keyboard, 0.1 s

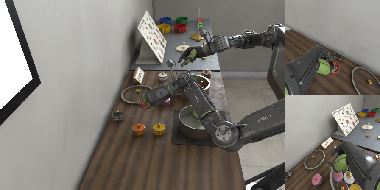R 161 588 1192, -74 65 -17, -23 0 97, 14, tips 15 27 124, 15 67 125, 6 44 75, -10 40 67, -21 39 59. L -34 644 965, -45 65 62, 82 1 58, 1, tips 15 -35 124, 17 -57 126, 6 -44 69, -10 -40 61, -20 -39 55. Base. Camera 778, -4 54 84, 100 7 0

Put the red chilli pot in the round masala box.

L> d16 r1 s3 e4 x1
